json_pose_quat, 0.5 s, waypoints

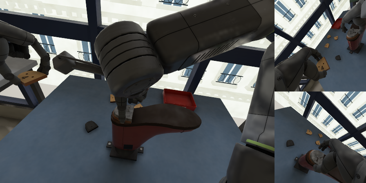R 369 -202 216, 0 -1 -100, 73 -68 1, 61, tips 15 9 124, 24 85 125, 6 85 125, -10 40 66, -21 39 60. L 521 -19 295, 0 0 -100, -40 91 0, 43, tips 16 -18 124, 24 -76 125, 7 -74 125, -10 -43 56, -22 -42 51. Base. Camera 160 -55 482, 59 -52 -62, -59 -80 11
{"right": {"position": [0.369, -0.202, 0.216], "rotation": [0.003, 0.917, 0.399, 0.000], "gripper": 0.061, "thumb": [0.015, 0.009, 0.124], "index": [0.024, 0.085, 0.125], "middle": [0.006, 0.085, 0.125], "ring": [-0.010, 0.040, 0.066], "little": [-0.021, 0.039, 0.060]}, "left": {"position": [0.521, -0.019, 0.295], "rotation": [0.001, -0.207, 0.978, 0.002], "gripper": 0.043, "thumb": [0.016, -0.018, 0.124], "index": [0.024, -0.076, 0.125], "middle": [0.007, -0.074, 0.125], "ring": [-0.010, -0.043, 0.056], "little": [-0.022, -0.042, 0.051]}, "base": [0.000, 0.000, 0.000]}

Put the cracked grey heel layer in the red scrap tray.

{"right": {"position": [0.368, -0.202, 0.210], "rotation": [0.002, 0.916, 0.400, 0.000], "gripper": 0.052, "thumb": [0.015, 0.015, 0.124], "index": [0.024, 0.080, 0.125], "middle": [0.006, 0.080, 0.125], "little": [-0.021, 0.039, 0.059]}, "left": {"position": [0.521, -0.018, 0.296], "gripper": 0.028, "thumb": [0.017, -0.029, 0.122], "index": [0.023, -0.070, 0.124], "middle": [0.006, -0.068, 0.124], "ring": [-0.010, -0.043, 0.055], "little": [-0.021, -0.042, 0.051]}}
